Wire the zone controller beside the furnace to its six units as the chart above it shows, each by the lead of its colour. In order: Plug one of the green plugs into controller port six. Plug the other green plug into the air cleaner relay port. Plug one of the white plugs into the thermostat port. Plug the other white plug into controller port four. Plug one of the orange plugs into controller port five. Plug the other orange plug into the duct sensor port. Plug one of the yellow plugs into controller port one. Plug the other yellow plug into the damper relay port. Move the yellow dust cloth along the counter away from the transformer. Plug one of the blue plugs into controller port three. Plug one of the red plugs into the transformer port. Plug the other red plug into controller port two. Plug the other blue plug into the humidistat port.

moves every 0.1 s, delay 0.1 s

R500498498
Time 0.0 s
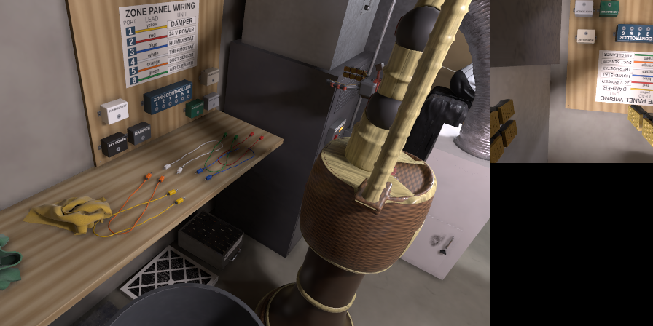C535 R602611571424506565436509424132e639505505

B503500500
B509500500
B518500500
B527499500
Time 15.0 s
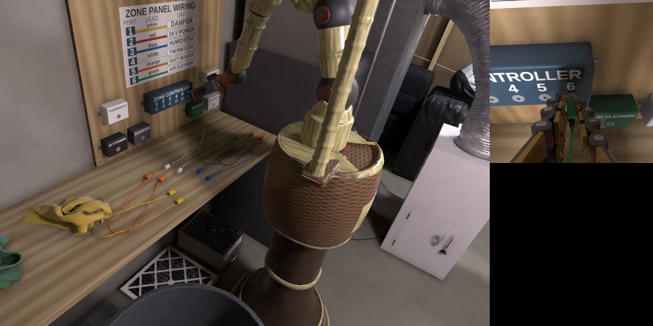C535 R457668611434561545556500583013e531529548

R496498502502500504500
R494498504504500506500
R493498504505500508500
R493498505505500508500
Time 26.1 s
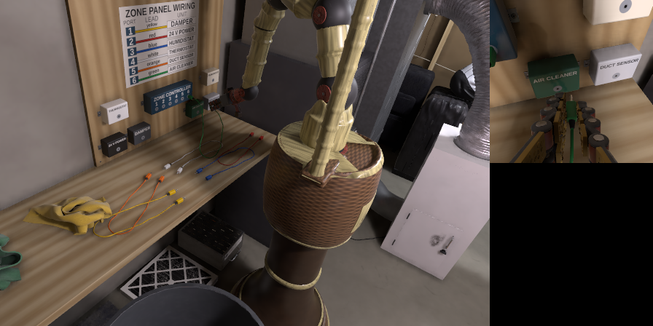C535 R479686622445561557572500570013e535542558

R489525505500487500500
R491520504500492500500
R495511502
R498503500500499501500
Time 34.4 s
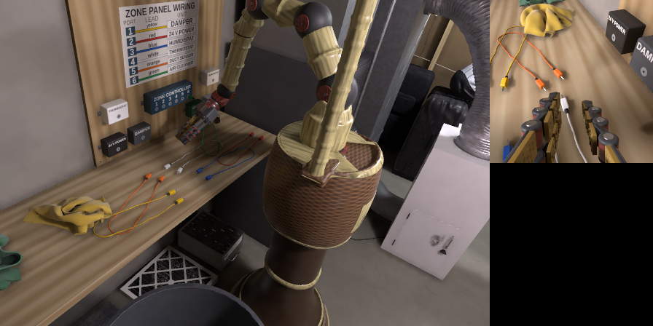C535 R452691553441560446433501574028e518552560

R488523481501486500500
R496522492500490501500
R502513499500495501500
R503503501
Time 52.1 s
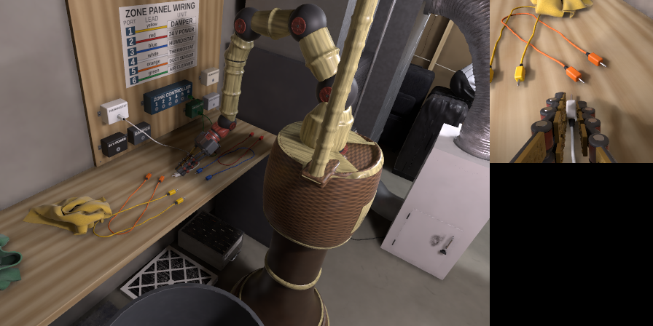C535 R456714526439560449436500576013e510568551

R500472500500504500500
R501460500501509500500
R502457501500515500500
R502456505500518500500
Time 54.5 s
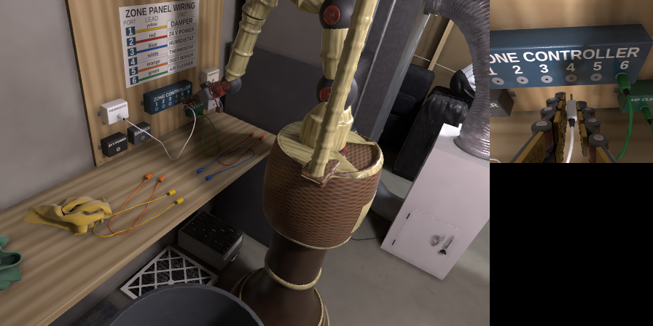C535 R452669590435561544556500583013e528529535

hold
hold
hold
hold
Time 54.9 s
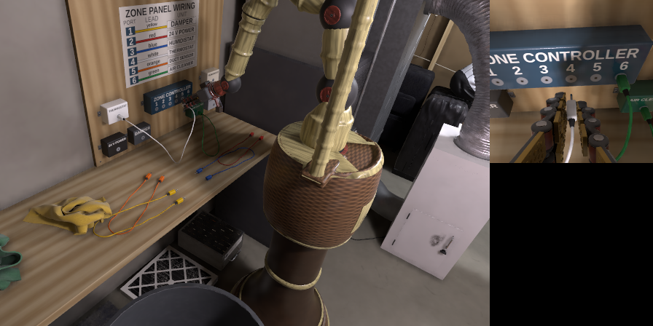C535 R452669590435561545557500582013e528529535

hold
R501498500
R498496502
R495495504
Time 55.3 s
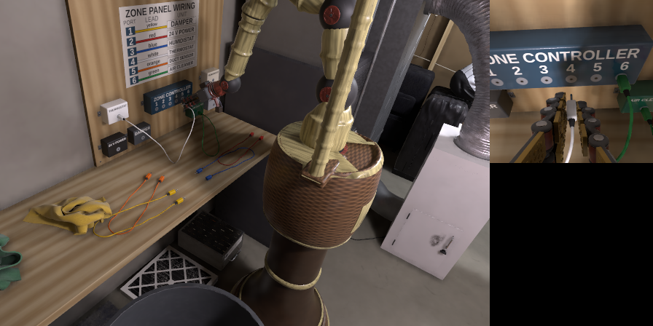C535 R452669590435561545557500582013e528529535

R493496506
R493497506
R494498505
R494498504
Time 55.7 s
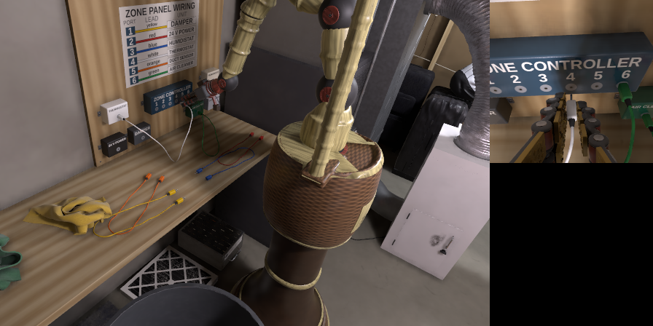C535 R449668592435561545557500583013e527529536

R495498504
R495498504
R496498503
R496497503
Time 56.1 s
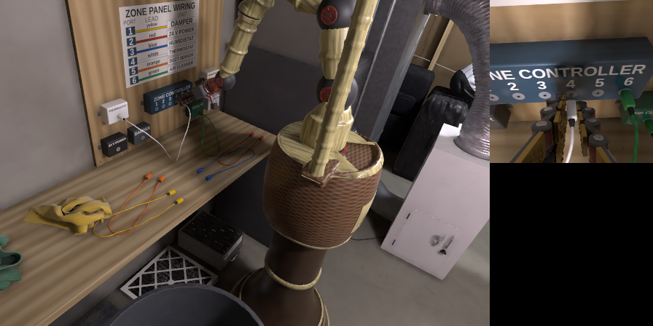C535 R446668594435561545557500582013e526530536

hold
hold
hold
R496498503
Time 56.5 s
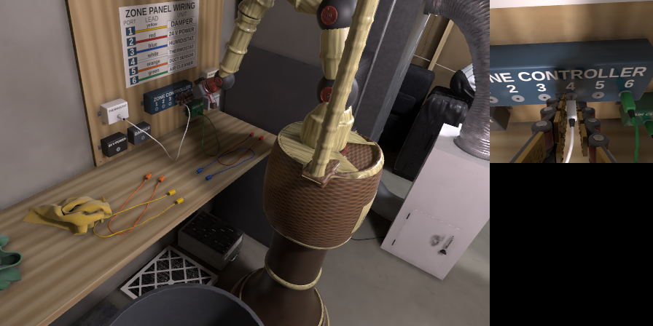C535 R446668595435561545557500582013e526530536

R493498504501500502500
R492499505
R492498505502499503500
R491498506502499503500
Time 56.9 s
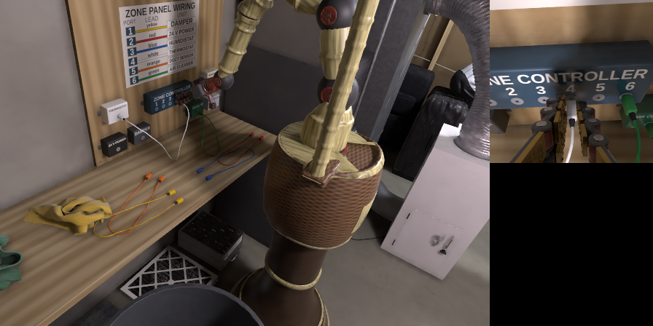C535 R445668596435561545557500582013e525531537

R491498506502500503500
hold
hold
R496497502
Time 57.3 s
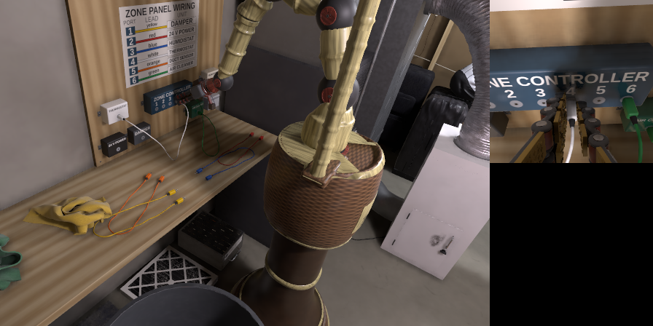C535 R444668596434559546557500582013e524532537

R499497501
R501498500
R502498499
hold
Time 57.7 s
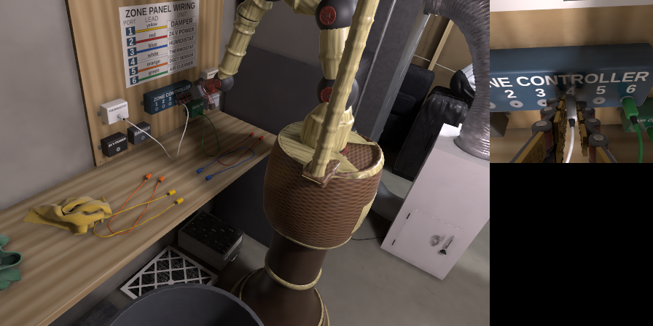C535 R444668596433558546557500582013e525532537

hold
R501497499500500501515
hold
hold
hold
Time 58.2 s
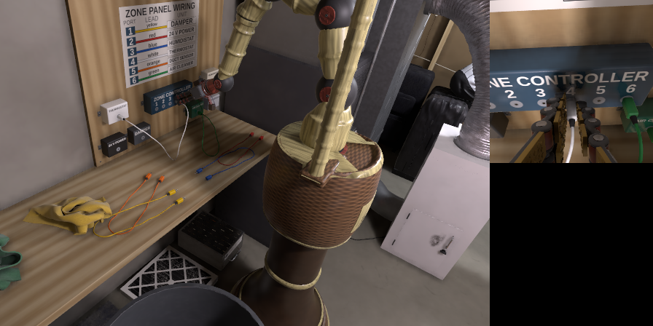C535 R444668596433558546557500582013e525532537

hold
hold
hold
hold
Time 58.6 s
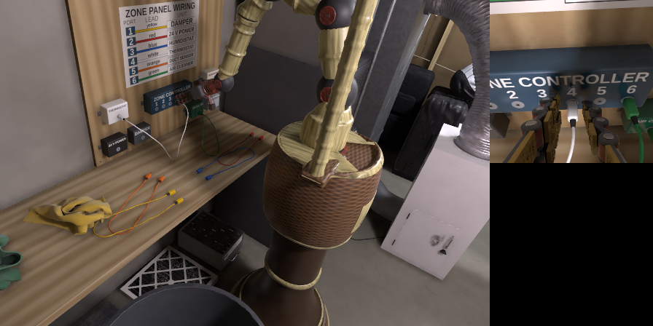C535 R444668596433558546557500582028e525532537

R502499501
hold
hold
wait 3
R502498499
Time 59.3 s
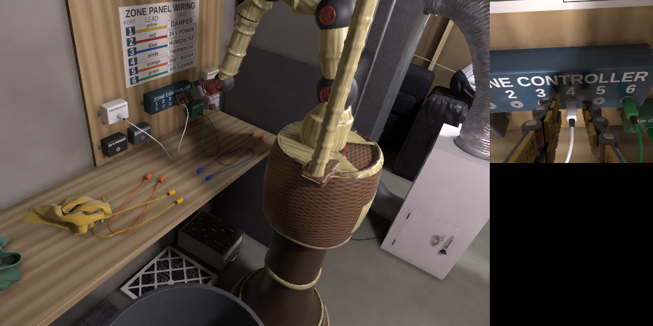C535 R444668596433558546557500582028e525532537

R503498499
hold
hold
hold
R512495493
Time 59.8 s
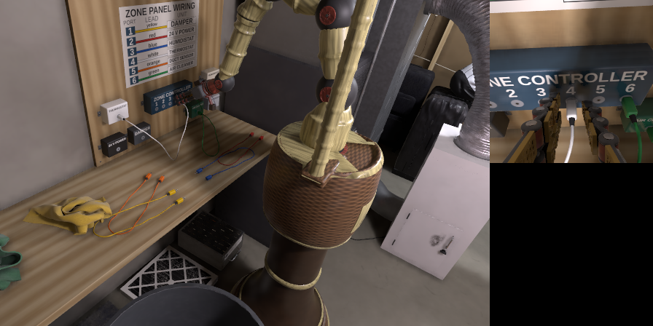C535 R444668596433558546557500582028e525532537

R525492486500501500500
R537488479500506500500
R543486475500511500500
R544488470500514500500
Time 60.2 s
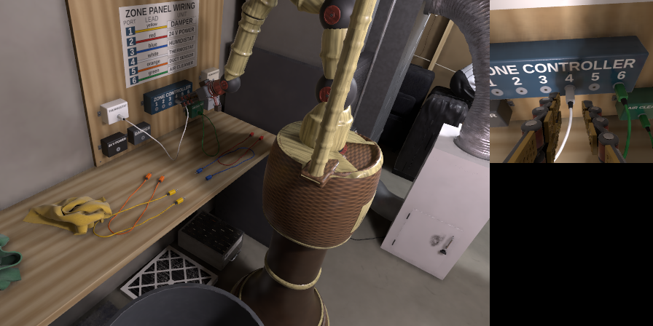C535 R453666590434558548559500580028e529527533

R540491466500516500500
R528498460500516499500
R515505454500516499500
R500512452500516499500
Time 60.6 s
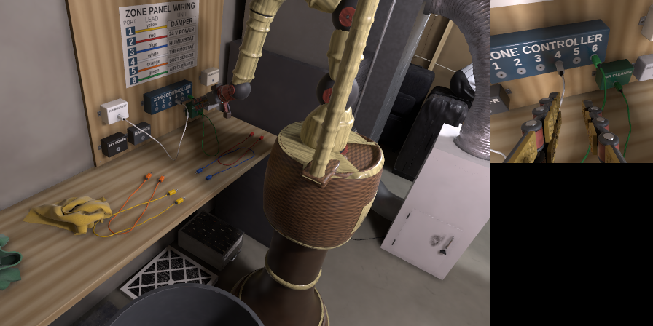C535 R468662575446558561575501566028e531521519

R488516452500516499500
R481519453499516500500
R480519453499516500500
R481519454499516500500
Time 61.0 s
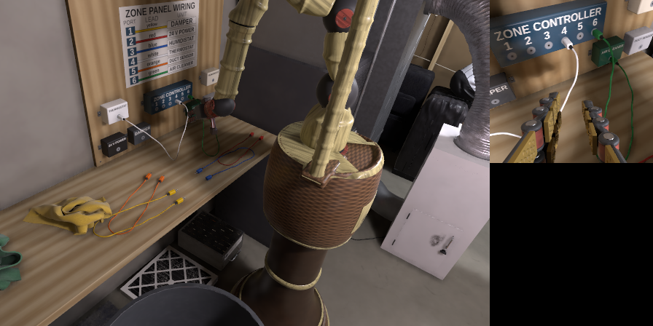C535 R463669555462558571588500547028e517527502

R481518455499516500500
R481518455499515500500
R480519455499515500500
R480519455499515500500
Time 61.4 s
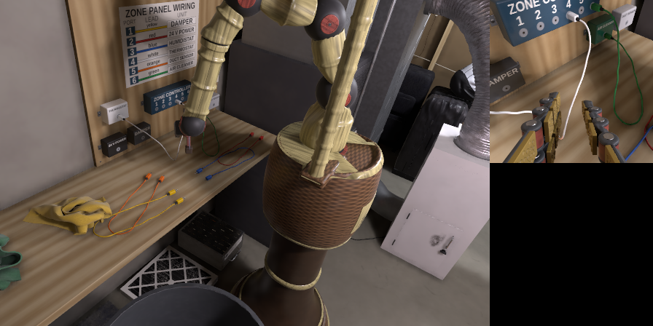C535 R453677536479559578597500526028e503537485

R480519455499515500500
R481519455499515500500
R482521456499515500500
R483526460499515500500
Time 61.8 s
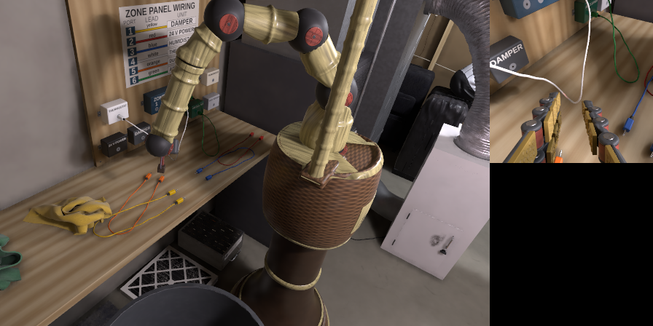C535 R444685519495559581600500506028e492550471

R485530466499514500500
R492530480499511500500
R498525493499507501500
R502514501499503501500
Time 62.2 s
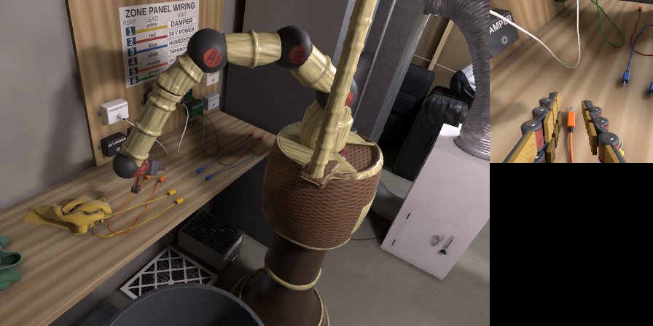C535 R436699503514559579599499483028e484569464

R502503502499501501500
hold
hold
hold
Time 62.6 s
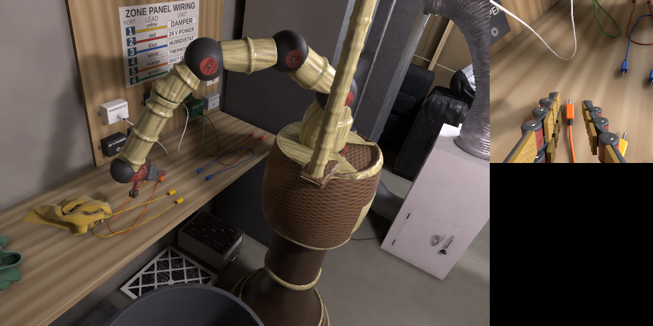C535 R436703503516560578598500480028e483573464

hold
R500498501
hold
hold
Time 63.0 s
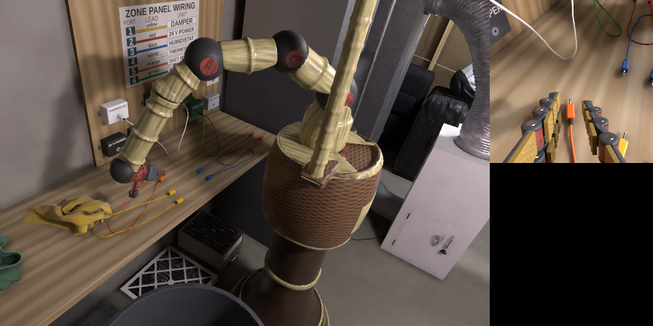C535 R436703503516560578598500480028e483573464

R502498501
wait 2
R502503505
R502509510
R503514513500499500500
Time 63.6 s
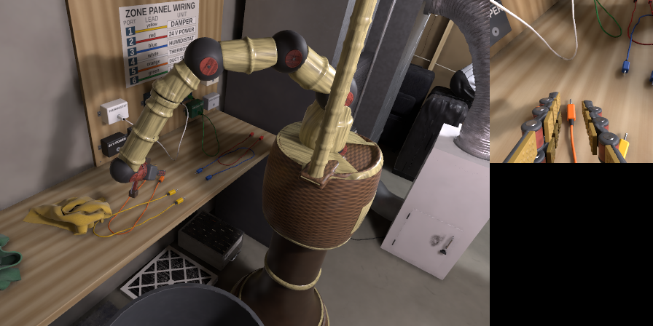C535 R436703503516560578598500480028e483573464

R502516512
R502515508
R502513503
R502509500
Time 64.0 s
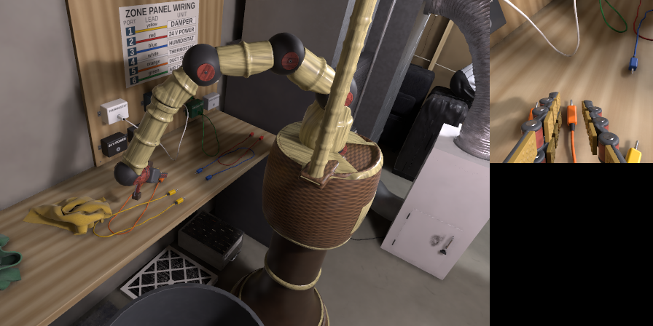C535 R437710508516560578598500481028e481579467

R501506500
hold
hold
R502499501500500500472
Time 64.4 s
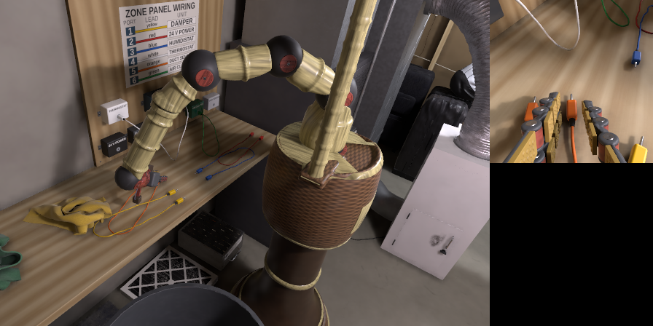C535 R436714508515560579598500481028e481582467

hold
hold
hold
hold
hold
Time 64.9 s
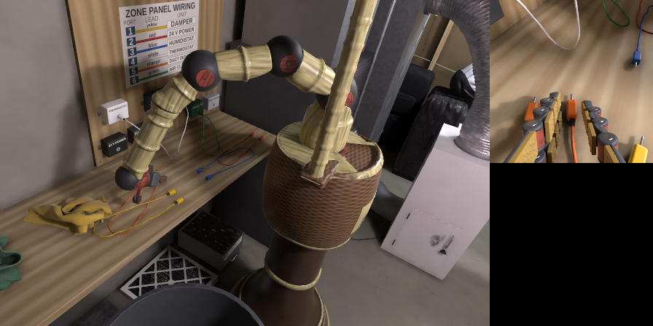C535 R436714508515560579598500481026e481582466

hold
hold
hold
hold
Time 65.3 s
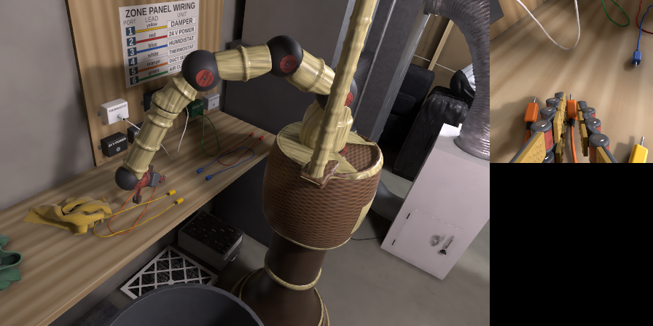C535 R436714508515560579598500481013e481582466

hold
hold
R503487503499499500500
R506475507499497500500
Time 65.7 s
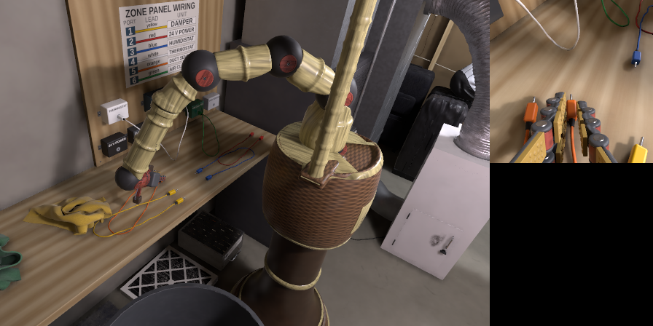C535 R437714508515560579598500481013e481582466

R514468517500492501500
R523469529501488500500
R528473537501486500500
R529476540500486500500
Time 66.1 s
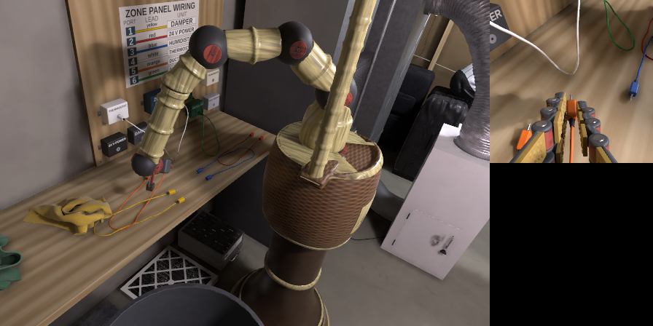C535 R443702517504560580600500495013e485567470

R529480541501485500500
R527480541501485500500
R525480541501485500500
R523479542500485500500
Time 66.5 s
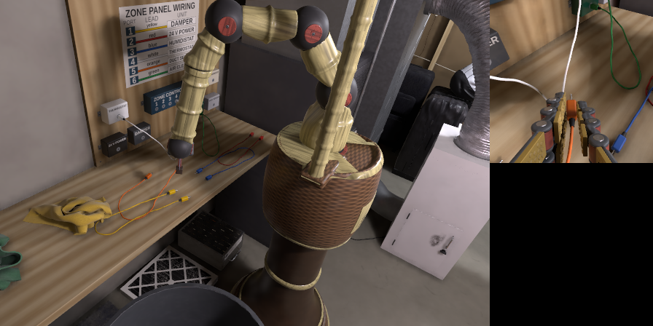C535 R456694533487560579599500517013e493552480

R522478544501485500500
R520478545501485500500
R518478545501485500500
R516478545500485500500
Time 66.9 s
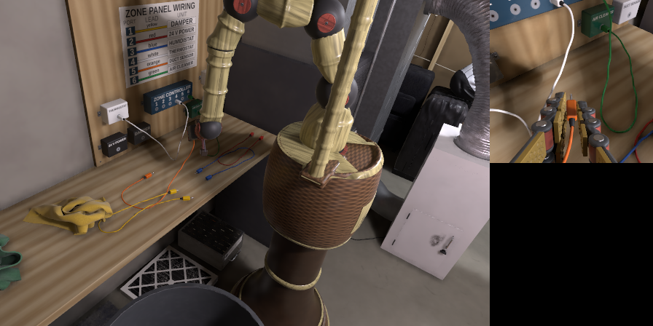C535 R465685551470560574592500538013e503541496

R516477545500485500500
R516477545501484500500
R513478545501484500500
R507479546500485501500
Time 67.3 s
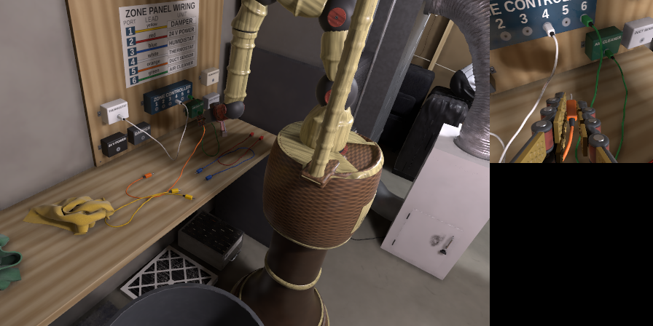C535 R472676570454561565581500558013e518532516

R496482546500485501500
R484485544500484500500
R472490538501485500500
R466493531500486500500
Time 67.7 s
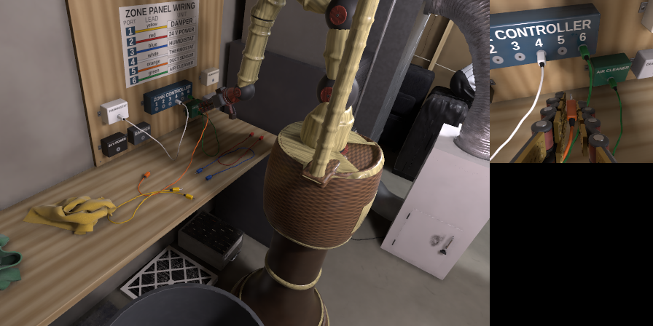C535 R470670590440560553567500575013e532527533

R468496522500490500500
R476496514500494500500
R488498506
R496497500
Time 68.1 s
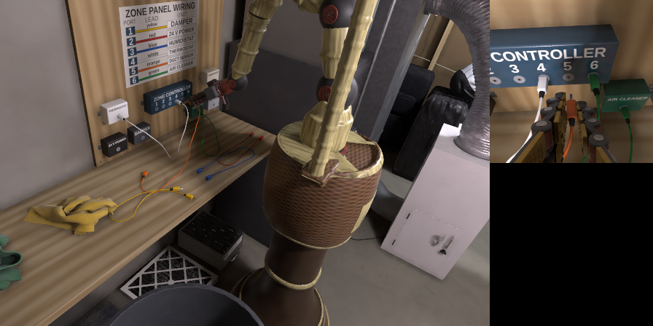C535 R458669599435561545557500582013e532529541

hold
R501498499
R501499500500499500500
hold
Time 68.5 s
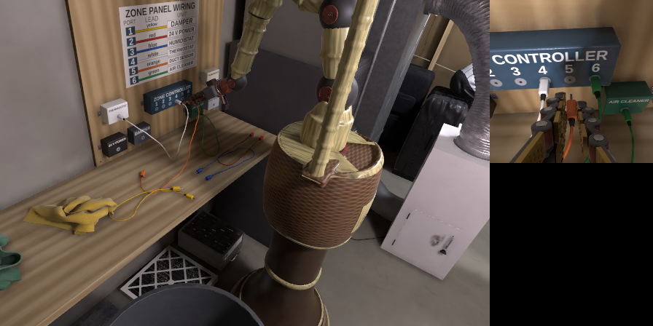C535 R458669599434560545557500582013e531529541

hold
R498497501
R494495503
R492495504
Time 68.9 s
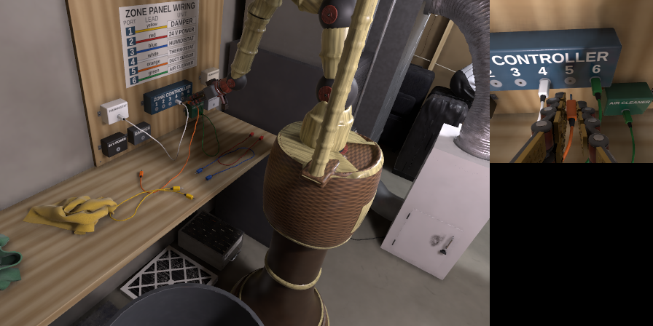C535 R457669599434560545556500583013e531529541

R492496504
R493497504
R494497504
R495498504
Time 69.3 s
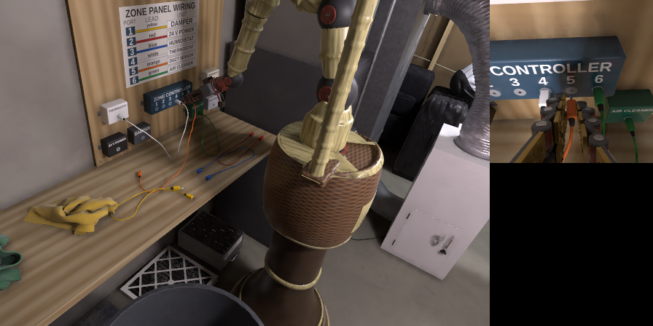C535 R453668602434560545556500583013e530529541

R496498503
R497499502
R497499502
R497499502
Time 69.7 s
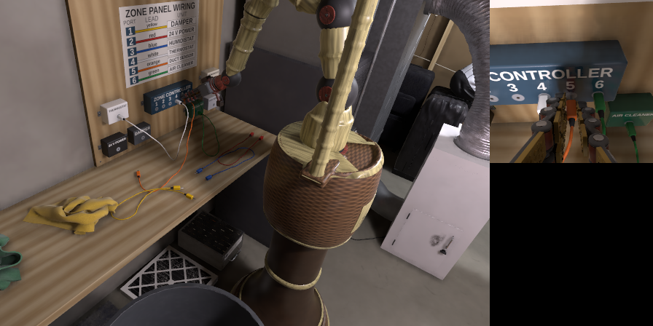C535 R452668603434561545556500583013e529530542

hold
hold
hold
hold
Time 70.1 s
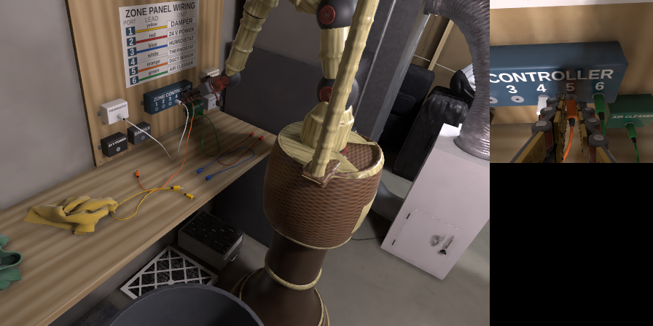C535 R451668604434560545556500583013e529530542

R498498501500500501500
R495498503501500502500
R493498504
R491498505502500502500
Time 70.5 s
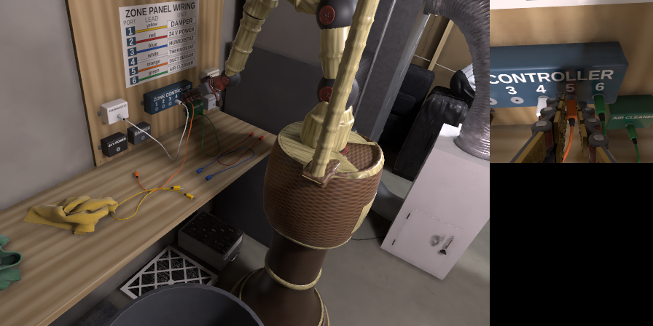C535 R451668604434560545556500583013e529531542

R490498506502500503500
R490498506
R493498505501499503500
hold
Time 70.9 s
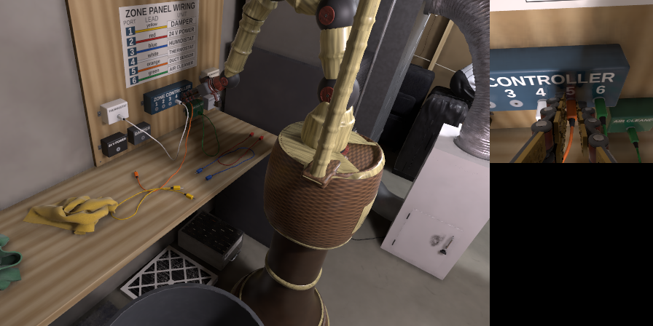C535 R450668604433559546557500582013e528532543

hold
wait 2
R496497502
R499497501
R501498500
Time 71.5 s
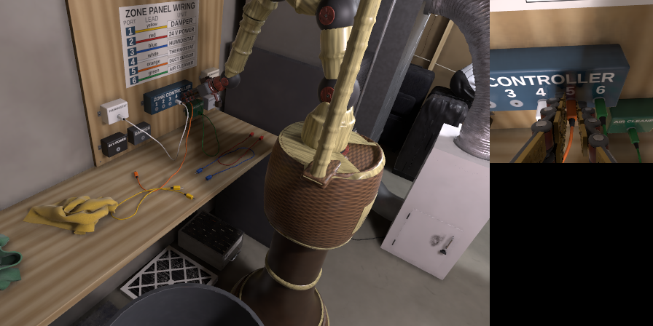C535 R450668604433558546556500583013e528533543

R502497499
R501497499501500501500
hold
hold
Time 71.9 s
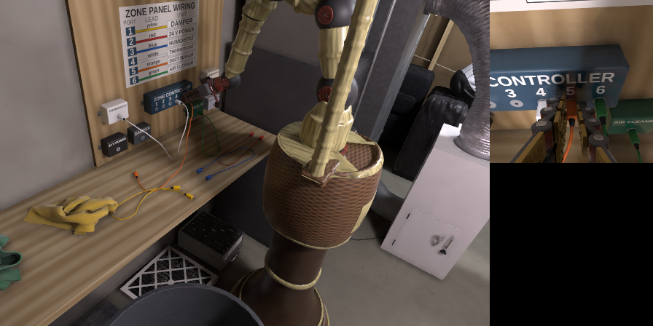C535 R450668604432557546556500583013e528532543

R501497499500500501515
hold
hold
R502498499
hold
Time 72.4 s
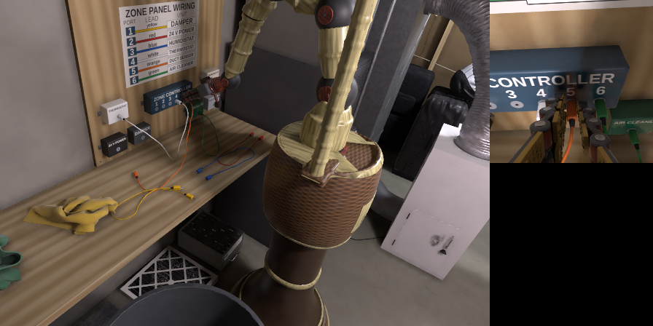C535 R450668604432557546556500583017e528532543

hold
hold
hold
R501498500
hold
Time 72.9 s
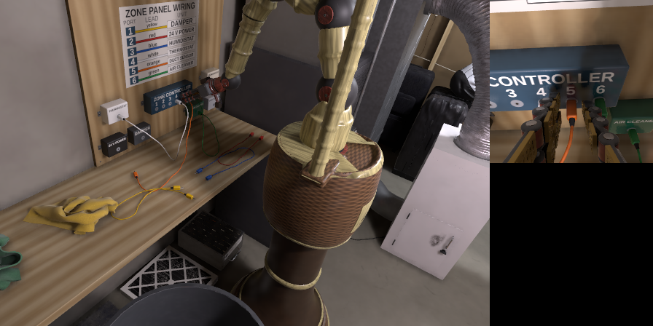C535 R450668604432557546556500583028e528532543

hold
R502498499
hold
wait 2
R512495493
